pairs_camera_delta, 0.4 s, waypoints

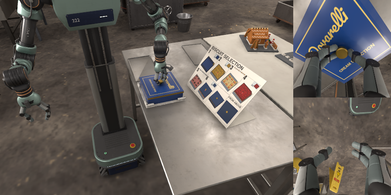R -510 94 948, 4 76 65, 95 -22 20, 50, tips 0 -34 145, 12 33 146, -12 33 146. L 85 -100 1250, 4 76 65, -59 54 -60, 23, tips 0 21 145, 12 -19 146, -12 -19 146. Base. Camera 822, -4 -76 -65

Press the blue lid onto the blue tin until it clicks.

R: position x=+0 y=+0 z=+0 rotation rx=-0.1 ry=+0.0 rz=+0.0 grip=-1 thumb thumb_x=+0 thumb_y=+0 thumb_z=+0 index index_x=+0 index_y=+0 index_z=+0 middle middle_x=+0 middle_y=+0 middle_z=+0 | L: position x=+0 y=-3 z=-3 rotation rx=+0.2 ry=-0.1 rz=+0.6 grip=-16 thumb thumb_x=+0 thumb_y=-6 thumb_z=-2 index index_x=+0 index_y=+3 index_z=-1 middle middle_x=+0 middle_y=+3 middle_z=-1 | base forward=+0 left=+0 turn_left=+0.0
